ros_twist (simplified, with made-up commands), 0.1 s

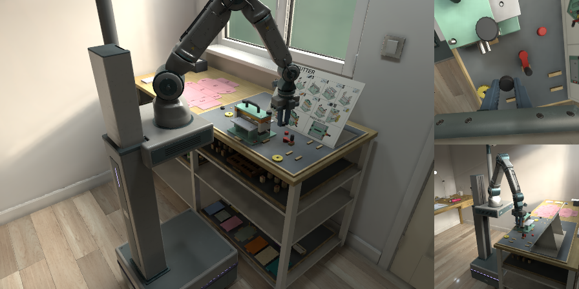R 447 -246 133, 0 0 -100, 98 -21 0, 23. Base. Camera -490 -985 738, 53 67 -52, 78 -63 -2

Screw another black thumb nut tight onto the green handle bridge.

twist: {linear: {x: -0.049, y: 0.108, z: 0.070}, angular: {x: -0.04, y: -0.06, z: 1.52}}
gripper: {position: 0.000}
cmd_vel: {linear: {x: 0.000, y: 0.000}, angular: {z: 0.00}}
